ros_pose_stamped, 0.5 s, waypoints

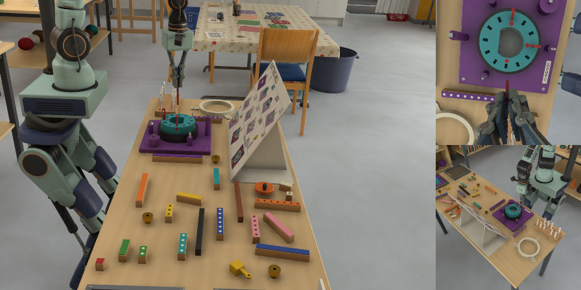R 370 66 189, -1 1 -100, -92 -38 0, 4. Base. Camera 488 -1375 686, 2 89 -46, 100 0 4
pose: {position: {x: 0.3705, y: 0.0662, z: 0.1885}, orientation: {x: -0.831, y: 0.556, z: 0.005, w: 0.003}}
gripper: {position: 0.0038}
base: {forward: 0.0000, left: 0.0000, turn_left: 0.000}

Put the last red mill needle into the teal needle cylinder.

pose: {position: {x: 0.3789, y: 0.0404, z: 0.1651}, orientation: {x: -0.707, y: 0.707, z: 0.002, w: 0.002}}
gripper: {position: 0.0000}
base: {forward: 0.0000, left: -0.0002, turn_left: 0.000}
